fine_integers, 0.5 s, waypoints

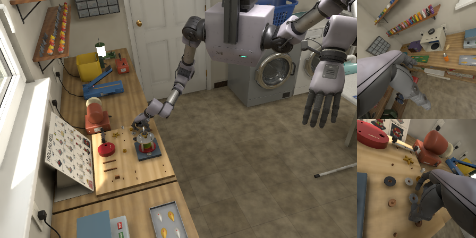R 266 -495 30, 0 -2 -100, 8 -100 2, 21, tips 15 21 109, 23 72 110, 5 43 74, -11 40 66, -27 38 59. L 592 425 635, 0 0 -100, -100 0 0, 96, tips 15 12 123, 26 -105 124, 5 -106 125, -16 -106 122, -40 -102 103. Base. Camera 1357 447 1127, -69 -42 -59, -48 88 -7
26634,-49461,2961,31197,1304,22,2141,1542,2131,10867,2317,7203,11027,500,4340,7395,-1129,3991,6608,-2704,3761,5936,59210,42499,63511,-22210,22209,1,9600,1502,1198,12309,2592,-10542,12444,500,-10618,12530,-1612,-10635,12167,-3972,-10202,10318,0,0,0

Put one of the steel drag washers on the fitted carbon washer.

26641,-49477,2246,31187,1311,37,1788,1542,2381,10866,2267,6753,11027,500,4377,7368,-1131,3991,6616,-2716,3747,5919,59203,42491,63503,-22212,22212,-2,9600,1500,1194,12310,2592,-10540,12445,500,-10616,12531,-1612,-10635,12167,-3972,-10201,10319,5,6,-1
